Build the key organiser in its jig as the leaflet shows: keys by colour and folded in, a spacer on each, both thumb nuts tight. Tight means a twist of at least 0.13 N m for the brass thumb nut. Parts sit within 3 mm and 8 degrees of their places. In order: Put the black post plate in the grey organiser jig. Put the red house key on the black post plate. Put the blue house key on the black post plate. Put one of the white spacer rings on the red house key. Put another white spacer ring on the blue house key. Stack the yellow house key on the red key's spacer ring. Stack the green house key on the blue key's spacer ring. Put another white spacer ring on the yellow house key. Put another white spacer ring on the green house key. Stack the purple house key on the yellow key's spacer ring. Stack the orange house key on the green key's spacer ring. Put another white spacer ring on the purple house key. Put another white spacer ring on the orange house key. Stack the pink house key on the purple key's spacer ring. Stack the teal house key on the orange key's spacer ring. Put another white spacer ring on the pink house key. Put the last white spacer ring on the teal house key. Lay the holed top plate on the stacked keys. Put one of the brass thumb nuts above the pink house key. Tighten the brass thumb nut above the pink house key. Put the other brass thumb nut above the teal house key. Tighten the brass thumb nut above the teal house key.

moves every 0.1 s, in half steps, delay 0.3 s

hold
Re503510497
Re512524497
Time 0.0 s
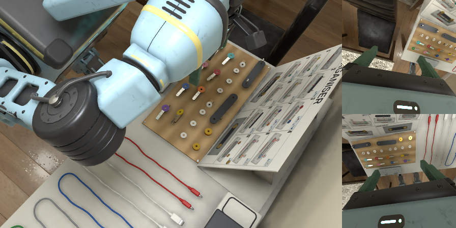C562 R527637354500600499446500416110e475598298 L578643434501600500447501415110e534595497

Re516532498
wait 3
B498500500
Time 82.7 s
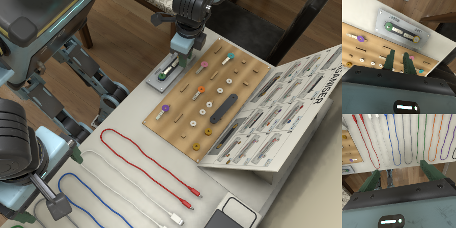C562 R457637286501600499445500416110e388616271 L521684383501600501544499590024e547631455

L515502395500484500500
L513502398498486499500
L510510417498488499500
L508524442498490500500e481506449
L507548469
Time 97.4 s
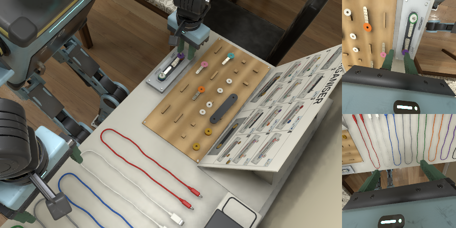C562 R457637286501600499446500416110e388616271 L523689395501600500429500571029e547634466

L528530449500516498500
L515518471498510499500
Le500496492
hold
hold
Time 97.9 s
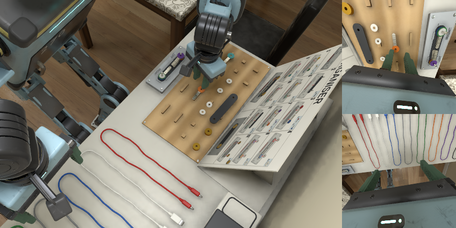C562 R457637286501600499446500416110e389616271 L532695377501600501444499583029e547638452

L500508500
L500518500
L500520500
L500518500
L500514500
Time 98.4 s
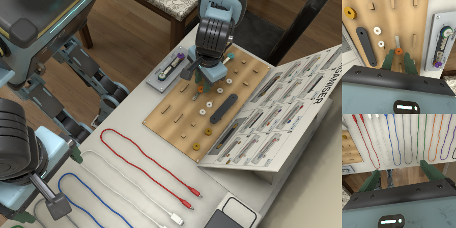C562 R457637286501600499446500416110e389616271 L533697376501600500446500584029e547638451

L500508500
hold
L500502500
L500500500500498500487
L500500500
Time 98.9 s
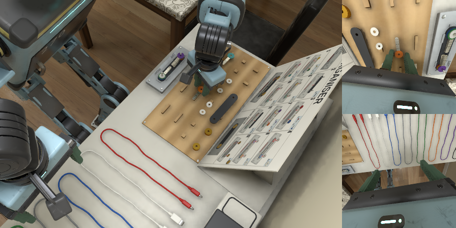C562 R457637286501600499446500416110e389616271 L533700376501600500446500584029e547640451

hold
hold
L500500500500500500494
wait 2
L500488500
L498474500500498500500
L494460501500480500500
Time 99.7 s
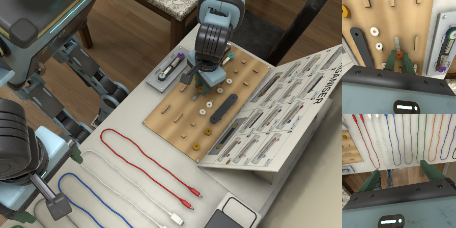C562 R457637286501600499446500416110e389616271 L533701376501600500445500584020e546640451

L487454505502456500500
L478464510502428500500
L472480513500408500500e500486508
L470494514500398502500e500492506
L468500512500398502500e501498504
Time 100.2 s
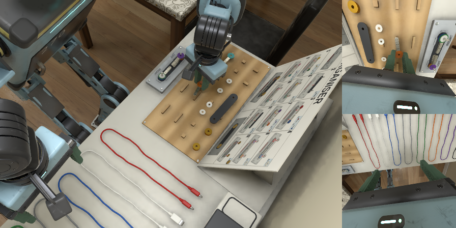C562 R457637286501600499446500416110e389616271 L531692376502600500427501568020e547636452

L468502512500398502500e500502502
L469500514502396500500e500500502
L469498514502396500500e500500502
L469500514500398502500e501502504
L470500512500398502500e501502504
